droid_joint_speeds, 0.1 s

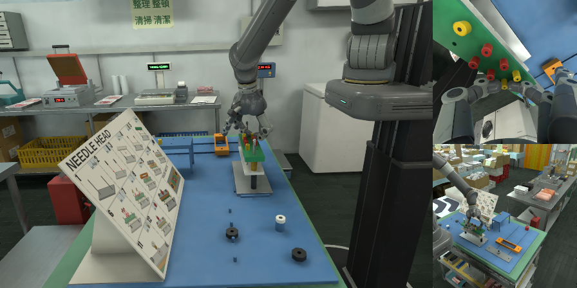R joints -53 37 -50 129 -142 -44 -140, 424 2 142, -13 -22 -97, 71 -70 7, 9, tips 0 -18 158, 30 107 171, 0 14 161, -30 100 173. Torso joints 884. Base. Camera 541 902 458, 1 -94 -35, -100 0 -3

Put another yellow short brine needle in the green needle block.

[0.00, 0.00, 0.00, 0.00, 0.00, 0.00, 0.00, 0.91, 0.000, -0.012, 0.002, 0.000, 0.000, 0.000, 0.000, 0.023, 0.004, 0.000, 0.000, 0.000, 0.000, 0.000, 0.000, 0.00]
